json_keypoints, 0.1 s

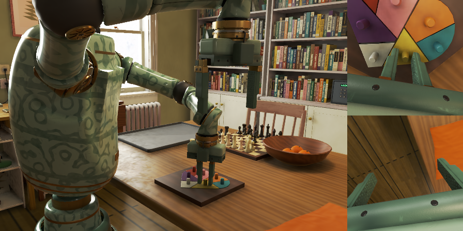R 444 -367 328, 0 -1 -100, 87 50 -1, 110. L 442 -46 32, -1 0 -100, 92 -39 -1, 24. Base. Camera 337 -933 420, 0 98 -20, 100 0 1
{"right": {"points": [444.0, -366.0, 448.5, 387.4, -399.4, 328.9, 499.9, -334.2, 328.1]}, "left": {"points": [442.6, -46.0, 152.5, 462.2, -54.5, 32.4, 421.6, -37.4, 32.6]}, "base": [0.0, 0.0, 0.000]}

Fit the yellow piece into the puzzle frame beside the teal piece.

{"left": {"points": [443.0, -45.5, 161.0, 462.7, -54.2, 40.9, 422.1, -37.0, 41.1]}}
